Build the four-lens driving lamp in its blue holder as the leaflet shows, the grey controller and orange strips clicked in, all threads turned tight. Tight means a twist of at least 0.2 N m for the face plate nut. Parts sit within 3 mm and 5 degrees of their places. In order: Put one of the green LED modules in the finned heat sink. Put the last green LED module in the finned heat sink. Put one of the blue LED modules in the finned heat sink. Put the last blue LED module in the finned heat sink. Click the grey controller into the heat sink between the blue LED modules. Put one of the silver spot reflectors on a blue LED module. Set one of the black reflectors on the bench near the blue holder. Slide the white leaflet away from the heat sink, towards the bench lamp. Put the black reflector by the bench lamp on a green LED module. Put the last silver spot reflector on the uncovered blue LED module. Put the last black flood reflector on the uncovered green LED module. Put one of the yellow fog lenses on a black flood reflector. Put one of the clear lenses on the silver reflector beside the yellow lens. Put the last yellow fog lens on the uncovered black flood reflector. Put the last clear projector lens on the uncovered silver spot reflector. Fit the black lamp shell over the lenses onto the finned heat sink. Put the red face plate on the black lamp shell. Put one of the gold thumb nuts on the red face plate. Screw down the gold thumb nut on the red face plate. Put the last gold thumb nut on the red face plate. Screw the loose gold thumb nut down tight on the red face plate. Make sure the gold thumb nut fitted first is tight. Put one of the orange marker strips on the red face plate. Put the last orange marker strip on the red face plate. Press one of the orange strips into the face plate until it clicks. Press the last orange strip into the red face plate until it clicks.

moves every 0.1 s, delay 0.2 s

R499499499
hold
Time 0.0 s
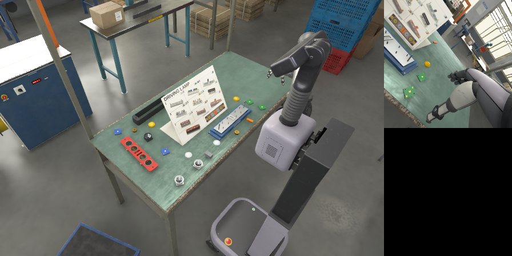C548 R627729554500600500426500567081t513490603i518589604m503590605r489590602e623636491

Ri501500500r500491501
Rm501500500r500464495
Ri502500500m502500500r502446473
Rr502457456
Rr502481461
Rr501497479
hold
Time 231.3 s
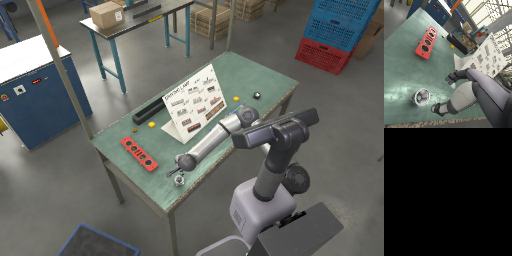C548 R488757414500600500472500596058t512504605i520575605m506575605r492534555e555678422

R500525499
R500514499
hold
hold
hold
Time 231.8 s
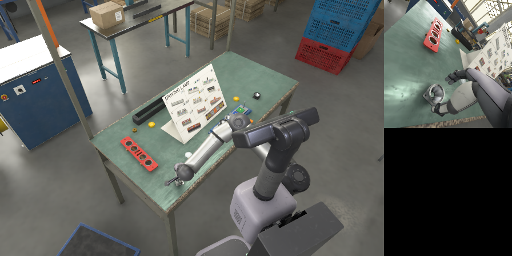C548 R487770413501600500474501597058t512504605i520575605m506575605r492534555e549685421

hold
hold
R501500501
hold
hold
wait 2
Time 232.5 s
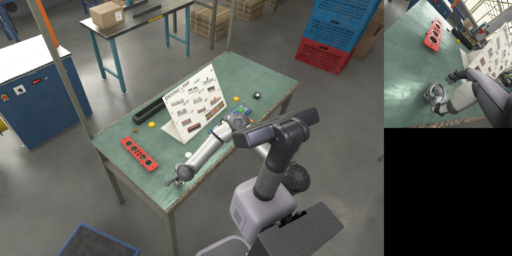C548 R487771413500600500474500597058t512504605i520575605m506575605r492534555e549686421

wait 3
R499504500500500501500
R499509500
R499513499
R500514499
hold
hold
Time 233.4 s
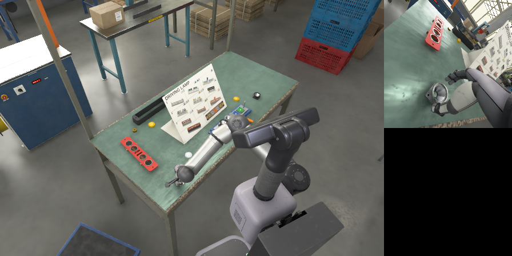C548 R487774413500600500474500597058t512504605i520575605m506575605r492534555e548687421

R500501499
Rt500503500i500496500m499496500
Rt500504500m499495500
Ri500496500m500495500
Rt500504500i500495500m500495500
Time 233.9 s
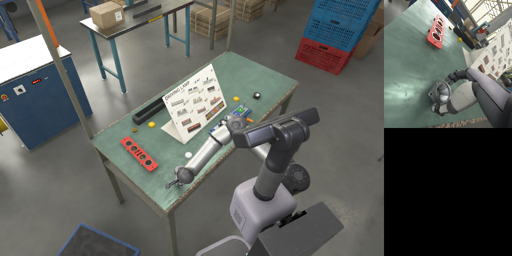C548 R487776413500600500474500597055t512505605i520573605m505573605r492534555e548688421

Rt500504500m500495500
Ri500495500m500495500
Rt500504500i500495500m500495500
Rt500504500i500495500m500497500
Rt500499500i500497500m500500499
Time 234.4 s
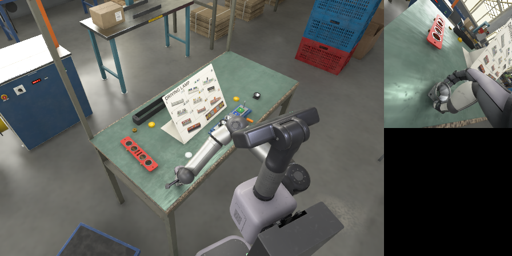C548 R487776413500600500474500597043t512510605i520566605m505566606r492534555e548688421

Rt501510499i500496499m500495498r500500499
Rt502521496i499491498m500490497r500500497
Rt502529493i499488497m500487496
hold
Rt502528493i498486497m499485496r500500498
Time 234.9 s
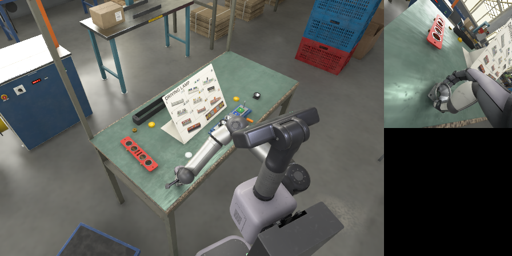C548 R487776413500600500474500597039t513512604i520563605m505564605r492534554e548688421

Ri498486497r500500498
Rr500500498
hold
Rr500500498
R500498500
R500494500
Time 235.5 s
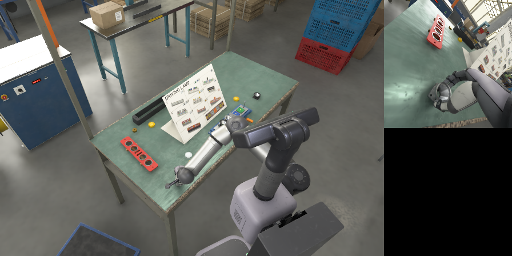C548 R487776413500600500474500597038t512512605i520563605m504564605r492534550e548688421

R500488500r500501498
R500476499e507488502
R500464499e511481502
R500453499e515475502
R502447502m501486496r500501499e518471501
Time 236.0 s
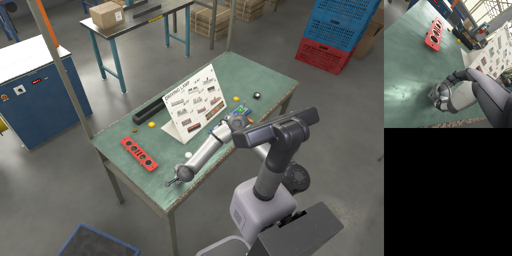C548 R487771413500600500474500597038t512512605i520563605m504564605r492535548e549686421

R507449510501499500500e525472505
R514455520501498500500
R522471533500497500500
R528485542500496500500
R531495547500496500500e546497520
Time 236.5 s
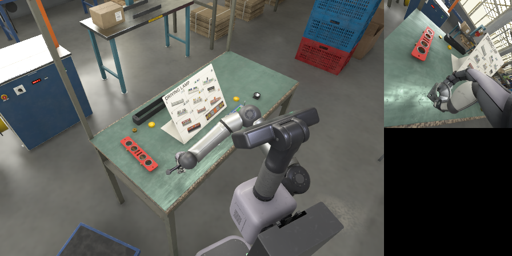C548 R490750418499600501473499596039t512512605i520563605m506564605r492536547e558675423

R532499548500496500500e547501519
R532500549500496499500e546503516
R532500548500496499500e545504513
R530499544500496500500
R526499539500496500500
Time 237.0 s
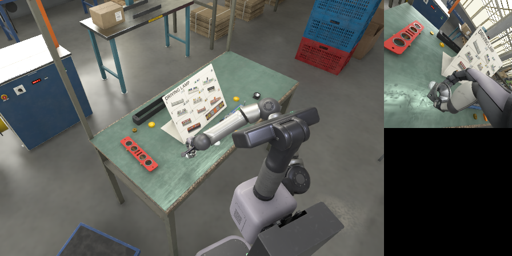C548 R503748438499600500467500594039t512512605i520563605m506564605r492536547e577673430

R519500529
R513500520501498500500
hold
R502499503
R500499500
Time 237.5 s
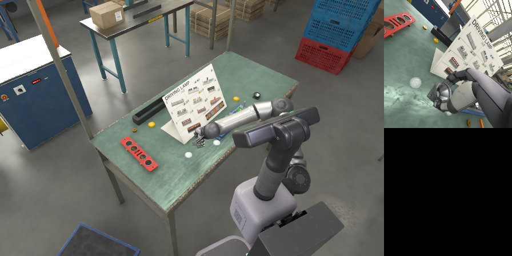C548 R513749452499600500462500593039t512512605i520563605m506564605r492536547e591674433

hold
hold
hold
hold
R499499498
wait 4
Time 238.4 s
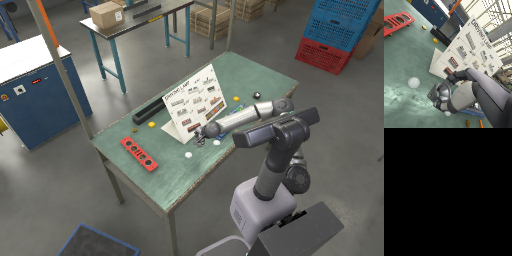C548 R513748453499600500462499593039t512512605i520563605m506564605r492536547e592674433

B501495502
B503487507
B505477512
B507468517
B509460522
R501500500 B511452526
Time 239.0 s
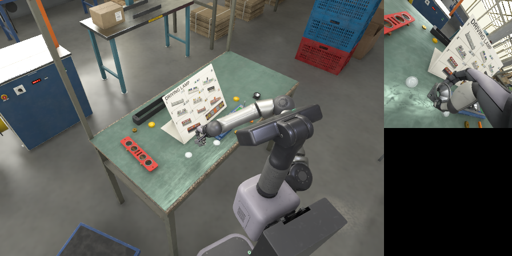C548 R515748455500600501460499592039t512512605i520563605m506564605r492536547e594674437

B512445529
B514439533
B515436535
B516433537
B517431538
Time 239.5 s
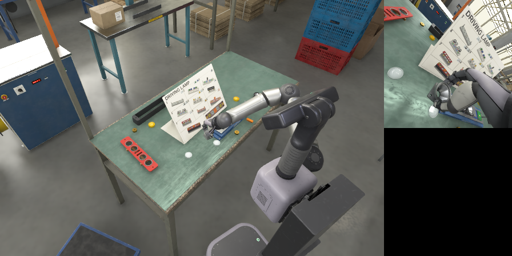C548 R525748467499600501451499587039t512512605i520563605m506564605r492536547e605674456

B517429538
B517430537
B516433536
B515437534
B513442532
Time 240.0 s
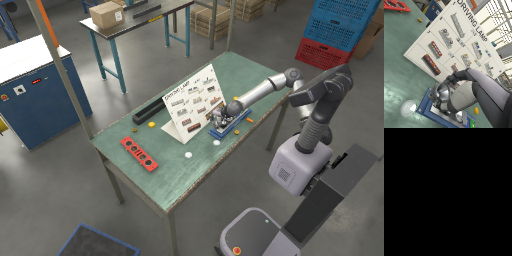C548 R536748485499600500439499579039t512512605i520563605m506564605r492536547e616674484

B512448529
B511454525
B509462520
B506471515
B504480511
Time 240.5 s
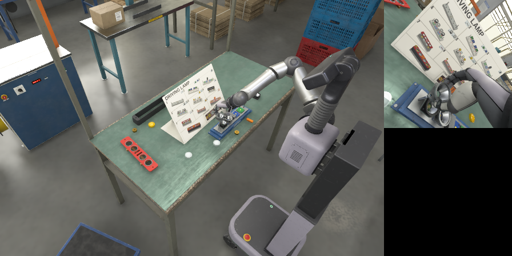C548 R542748500499600500431499573039t512512605i520563605m506564605r492536547e623674508

B502490506
hold
hold
B500500500
hold
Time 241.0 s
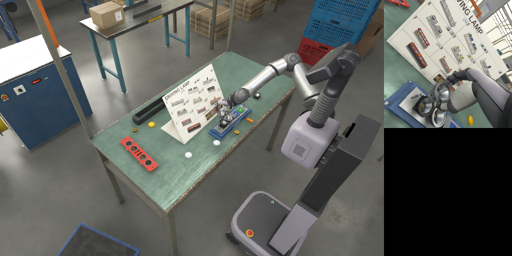C548 R544748503499600500429499571039t512512605i520563605m506564605r492536547e624674516

hold
hold
hold
R503499501
R508500506
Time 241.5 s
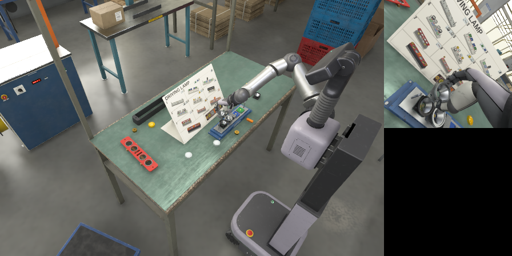C548 R544748503499600500429499571039t512512605i520563605m506564605r492536547e624674516

R516500514
R524500521
R532500527
R538500532e547506514
R541501535500499499500e552509513
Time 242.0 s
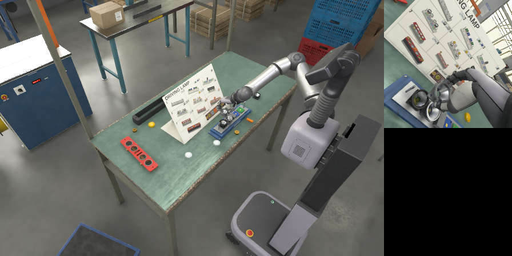C548 R549749509499600500429499571039t512512605i520563605m506564605r492536547e630674518

R541502535e553511510
R537510531e546515508
R530519525
R520528517500500499500
R510532509
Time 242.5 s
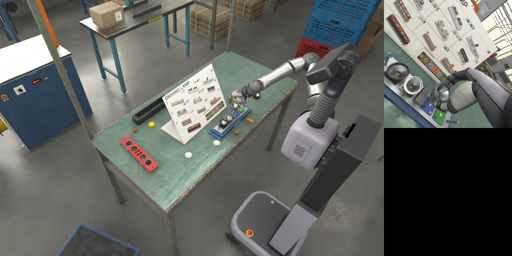C548 R566751523500600500428500570039t512512605i520563605m506564605r492536547e651678523

R503528503
R501521500
R500511499
hold
hold
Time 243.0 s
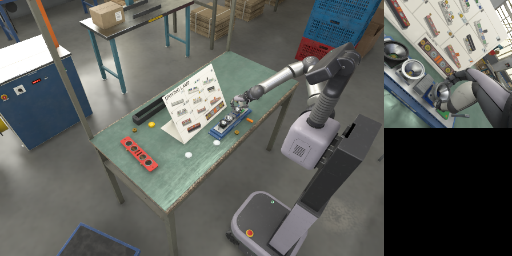C548 R570762527500600500428501570039t512512605i520563605m506564605r492536547e654684525

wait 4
R499500499501500499500
hold
R499502498501500498500
R499503498501500499500
R499505499
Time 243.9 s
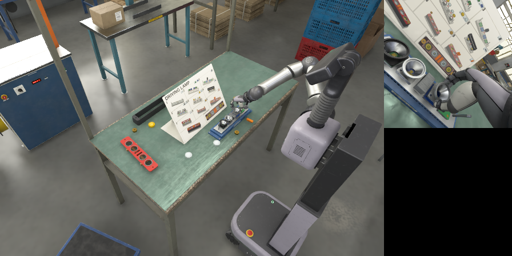C548 R570763527501600501428500570039t512512605i520563605m506564605r492536547e653684525

R499504499
R500503499
hold
hold
hold
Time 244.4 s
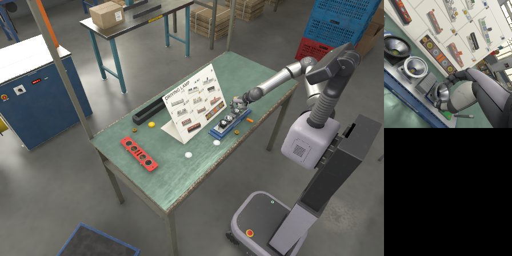C548 R570765527502600501429500570039t512512605i520563605m506564605r492536547e651685525

R500501499
R500503499
hold
hold
R499500499
hold
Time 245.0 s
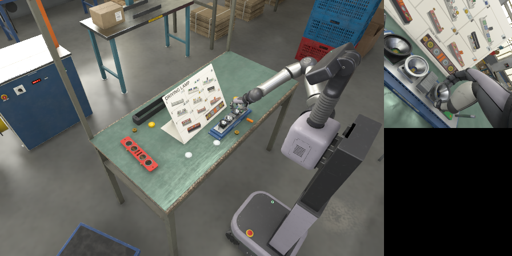C548 R570766527502600501428500570039t512512605i520563605m506564605r492536547e651685526

hold
Rt502522495i499490498m499489497
Rt501508499i500497499m500496499
Rt500499500i500501500m500501500
Rt500498500i500502500m501502500
Rt500497500i500503500m500503500
Rt500497500i500504500m500504500
Rt500494500i500507500m500507500r500499504
Rt500496500i500506500m500506500r500498505
Rt501498500r500498506
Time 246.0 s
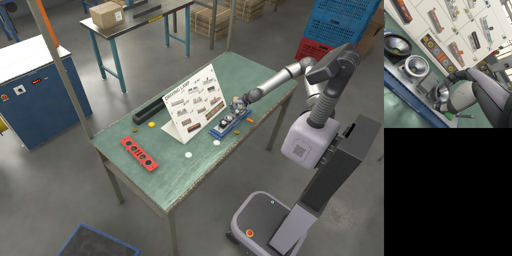C548 R570766527502600501428500570046t512508605i520567605m506567605r492536547e651685526

Rr500499505
Rt500501500
Rr500500502
hold
hold
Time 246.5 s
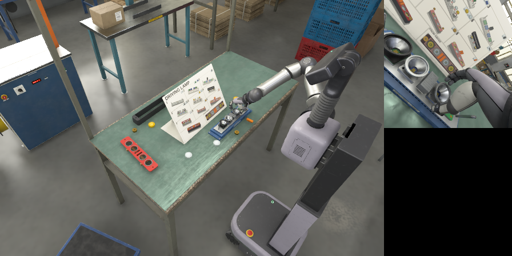C548 R570766527502600501428500570055t513505605i520572605m506573605r492534555e651685526

R500493499
R500485499
R502470501499502501500
R505459504499504502500t500498500i500503500m500502500
R511462512499511502500
R518474520500517501500
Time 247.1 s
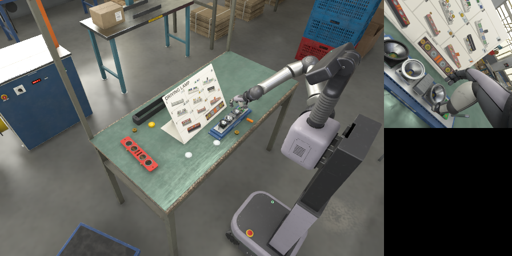C548 R570760527501600501429500571055t512505605i520573605m506573605r492533555e652684525

R522488525500521500500
R524496527500522500500
R524498527500523500500e513507500
R524499528500523500500e511507500
R523499528500523499500e509506500
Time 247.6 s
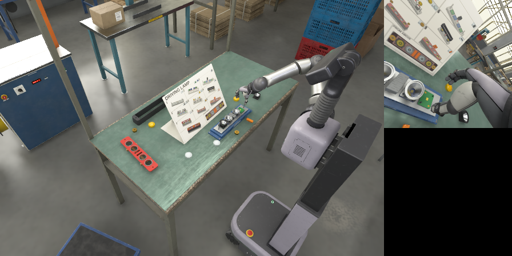C548 R579752537500600500450500587059t512504605i520575605m506575605r492533555e661681523

R524500527501523499500
R524499527501523499500
R524499527501523500500
R524499527500523500500
R524500527500523500500
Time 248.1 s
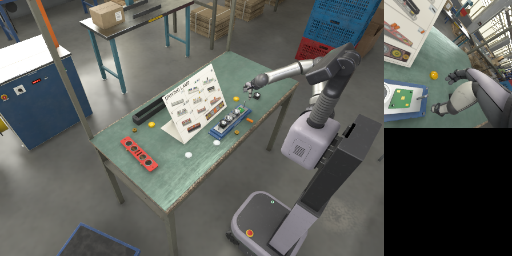C548 R589751549500600500482500598059t512504605i520575605m506575605r492533555e665684523

R523499527500523500500
R523499527500523500500
R524499527501523499500
R524499528501523499500e499505502
R524499528501522499500e498504502
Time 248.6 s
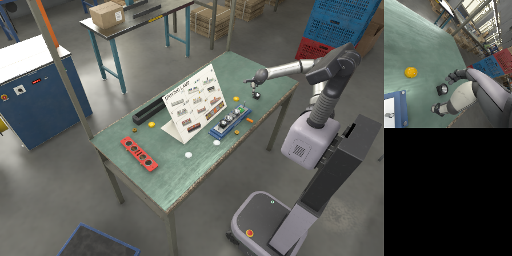C548 R599751561499600500517500599059t512504605i520575605m506575605r492533555e667684523

R524499528500522500500e497504502
R524502527500522500500
R522505525500522500500
R517518519501517500500
R512531513501512500500
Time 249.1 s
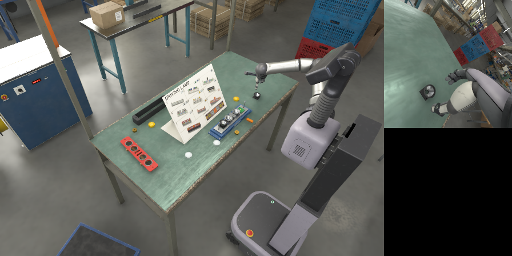C548 R610752574500600500549500587059t512504605i520575605m506575605r492533555e666686524

R506539507
R503540503
R500533500
R500525498500500500500
R500514498e497508502
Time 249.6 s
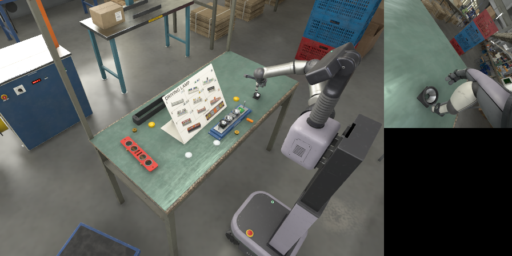C548 R614766579500600500560500580059t512504605i520575605m506575605r492533555e661689526

hold
hold
hold
hold
hold
hold
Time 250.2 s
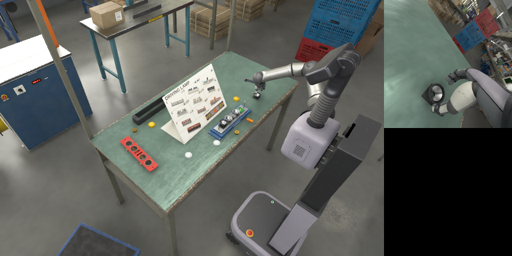C548 R614771578500600500560500580059t512504605i520575605m506575605r492533555e659692526

hold
R500493499
R500484499
R500470499
R499457499
R497448498500496500500
R494447497500492500500e515487494
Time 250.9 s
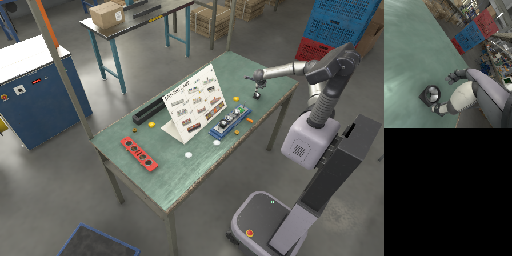C548 R614765578500600500560500580059t512504605i520575605m506575605r492533555e660690526

R491461496500486499500
R488479496500482499500
R486493495500479499500
R485498495500478500500
R485499495500478500500
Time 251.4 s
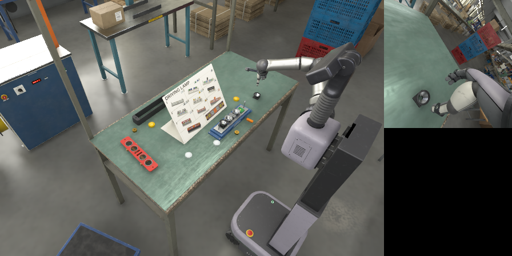C548 R611748577500600500546500589059t512504605i520575605m506575605r492533555e666685524

R485499495500478500500
R485499495500478500500
R485499494500477500500
R486499494500477501500
R486499494500478501500
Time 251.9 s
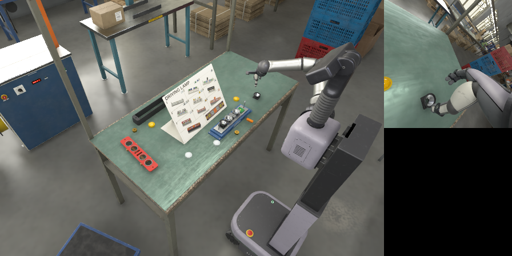C548 R605748576501600500514500599059t512504605i520575605m506575605r492533555e669685523

R485499495500478500500e506507500
R485499495500478500500e505506500
R485500495500478500500
R485499495500478500500
R485499495500478500500
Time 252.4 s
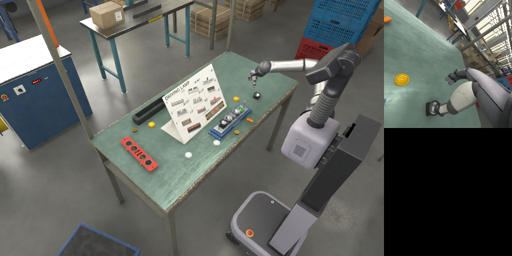C548 R598748574501600500481500598059t512504605i520575605m506575605r492533555e671687523

R485499494500477500500
R486499495500477501500
R486499495500478501500
R486499495500478501500
R485499494500478500500
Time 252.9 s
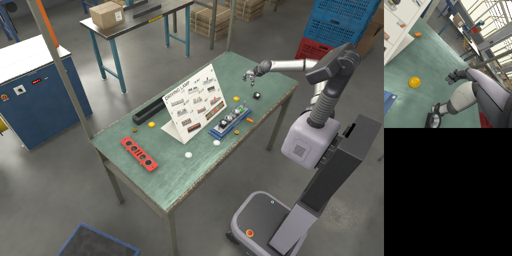C548 R592748572500600500449500586059t512504605i520575605m506575605r492533555e672688523

R485499494500478500500
R485500494500478500500
R485499495500478500500
R485499495500477500500
R485499495500477500500
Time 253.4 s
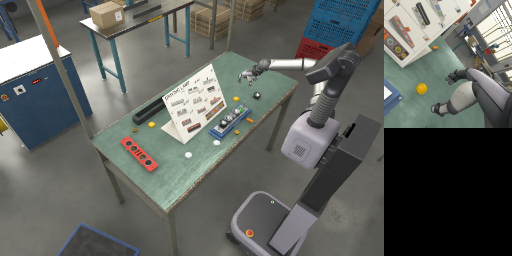C548 R586748570500600500424500565059t512504605i520575605m506575605r492533555e670688523

R485499495500477500500
R486499495500479500500
R488500495500481500500
R491499496500485500500
R494499497500490500500
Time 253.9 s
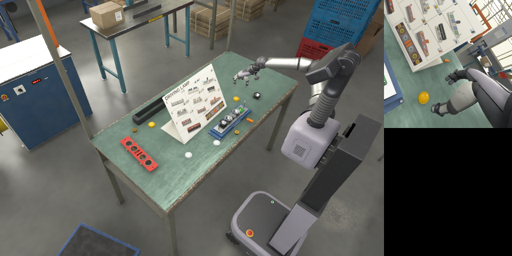C548 R579748568500600500407500536059t512504605i520575605m506575605r492533555e665689525

R497499498
R498499498
R499499498500499500500
hold
hold
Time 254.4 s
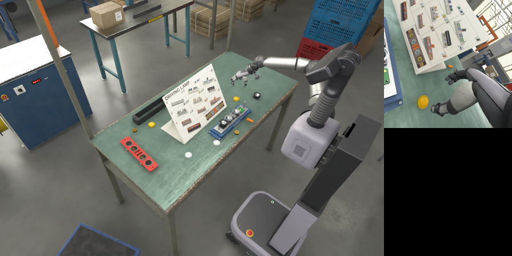C548 R577748567500600500403500525059t512504605i520575605m506575605r492533555e662690526

hold
B500500499
B503503491
B507509476
B512516459
B517521446
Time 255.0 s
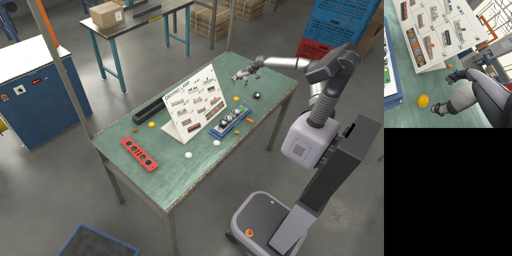C548 R579748568500600500404500526059t512504605i520575605m506575605r492533555e663690525

B520525436
B522526430
B522526429
B521525434
B517522443
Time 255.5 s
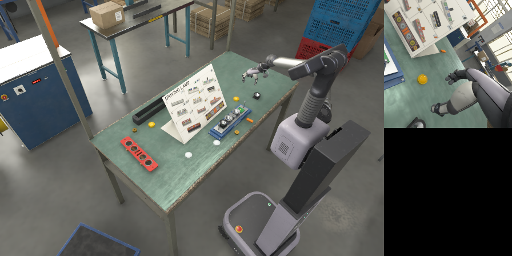C548 R597748575500600500411500547059t512504605i520575605m506575605r492533555e670690517

B513516457
B508510473
hold
hold
hold
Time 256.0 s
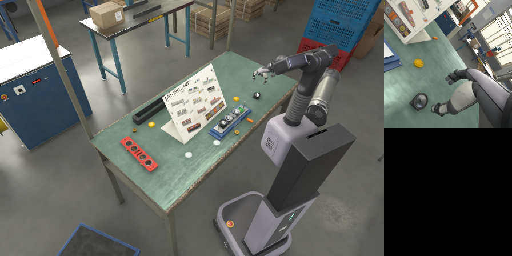C548 R612748578500600500420500560059t512504605i520575605m506575605r492533555e675690507

hold
hold
hold
hold
hold
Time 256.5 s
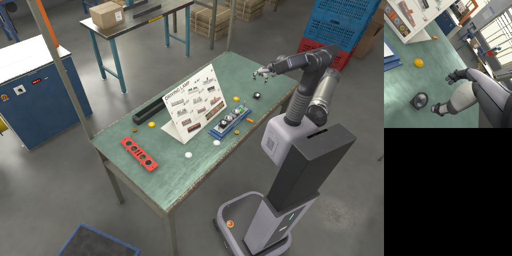C548 R612748578500600500420500560059t512504605i520575605m506575605r492533555e675690507

R501506499
R502514500500501500500
R503528500
R502537500
R501543499
R500542499
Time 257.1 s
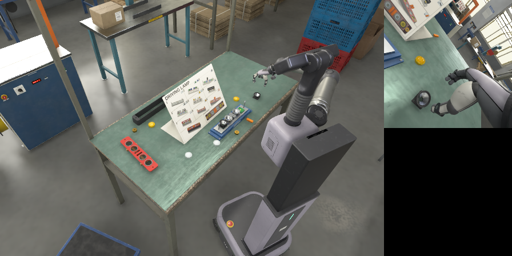C548 R613754578500600500420500561059t512504605i520575605m506575605r492533555e675692508

R499535499
R499526499
R500515499
hold
hold
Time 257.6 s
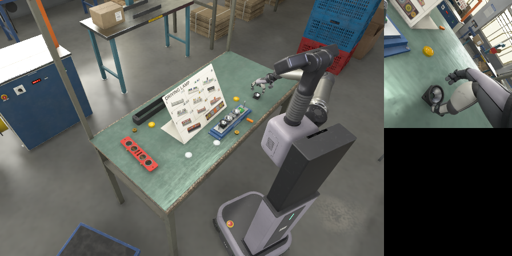C548 R613770579500600499421501561059t512504605i520575605m506575605r492533555e672697510

hold
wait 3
R500503499501500501500
R500508499
R500512499
R500512499
